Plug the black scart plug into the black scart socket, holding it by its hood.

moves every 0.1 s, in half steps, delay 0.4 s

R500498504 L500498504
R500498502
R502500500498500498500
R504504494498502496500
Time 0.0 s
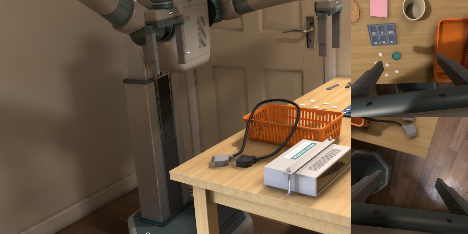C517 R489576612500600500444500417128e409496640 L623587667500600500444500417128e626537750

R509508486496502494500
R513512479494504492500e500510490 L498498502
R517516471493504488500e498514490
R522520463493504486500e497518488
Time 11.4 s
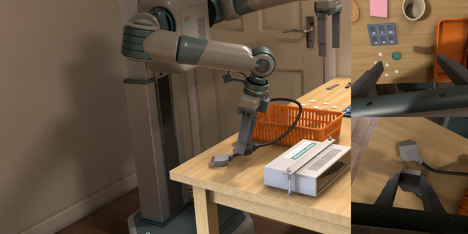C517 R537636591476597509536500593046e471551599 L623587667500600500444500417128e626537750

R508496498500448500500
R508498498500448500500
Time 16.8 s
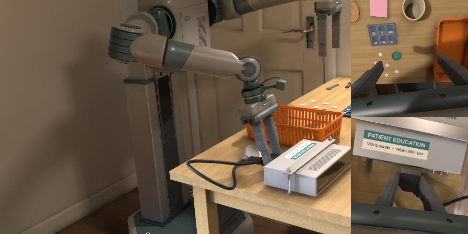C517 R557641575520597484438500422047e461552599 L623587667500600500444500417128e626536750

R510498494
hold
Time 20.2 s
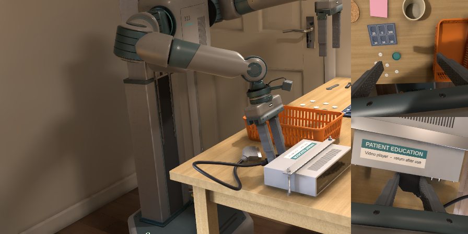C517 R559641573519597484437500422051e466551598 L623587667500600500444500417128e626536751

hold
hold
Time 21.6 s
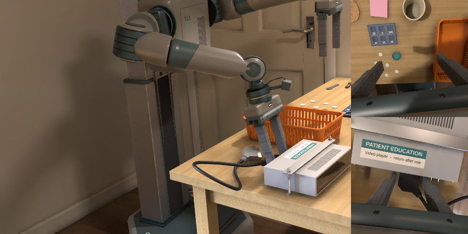C517 R559640572520597484438500422062e464551599 L623587667500600500444500417128e626537750

R492396510511500517500e534452504
R494414510511500515500
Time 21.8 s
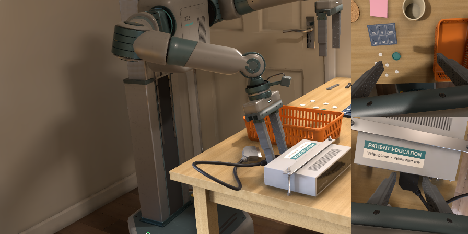C517 R559636573520597484438500422062e464549599 L623587667500600500444500417128e626536751

R496436508
R496462506
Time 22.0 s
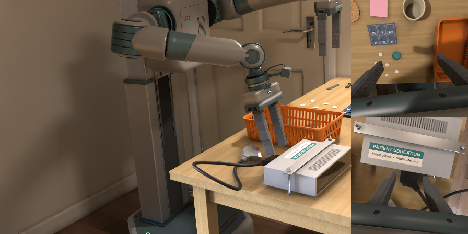C517 R558628573517598486438500422062e464546599 L623587667500600500444500417128e626536751

R496480504502500502500
hold
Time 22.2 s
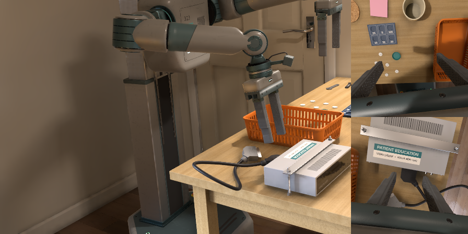C517 R558620574513599489438500422062e466542599 L623587667500600500444500417128e626536751

hold
hold
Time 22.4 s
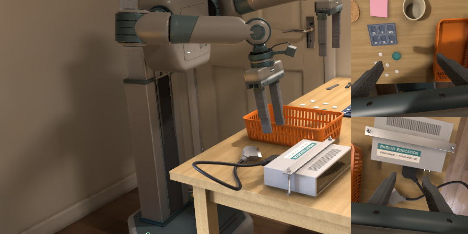C517 R558616574511599491438500421062e467541599 L623587667500600500444500417128e626536751

hold
hold
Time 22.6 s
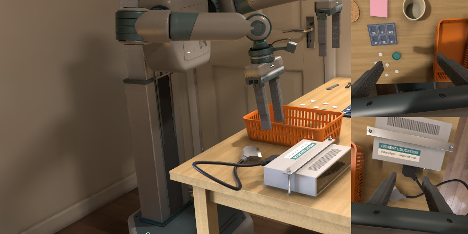C517 R557614574510599492438500422062e467540599 L623587667500600500444500417128e626536751

hold
hold
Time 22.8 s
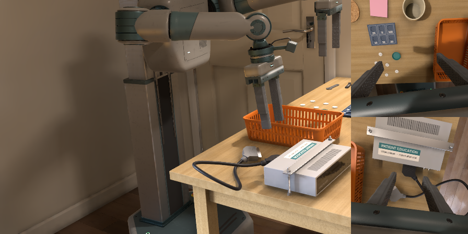C517 R557614574510599492438500421062e467540599 L623587667500600500444500417128e626536751

hold
hold
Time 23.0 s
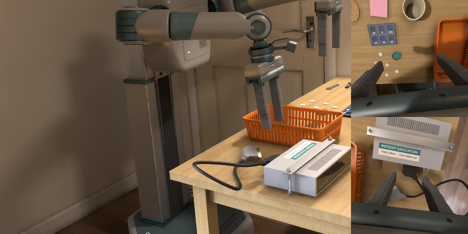C517 R557614574510599492438500421062e467540599 L623587667500600500444500417128e626536751

hold
hold
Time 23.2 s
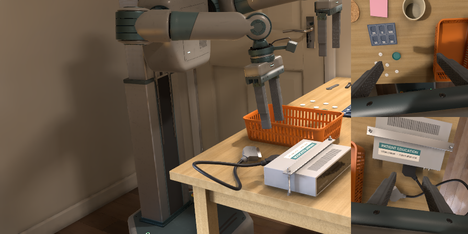C517 R557614574510599492438500421062e467540599 L623587667500600500444500417128e626536751

hold
hold
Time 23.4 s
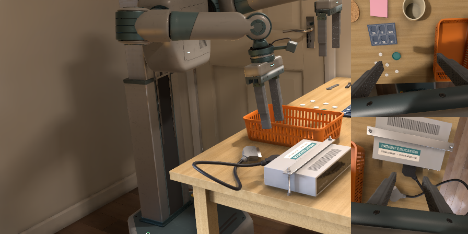C517 R557614574510599492438500421062e467540599 L623587667500600500444500417128e626536751

done
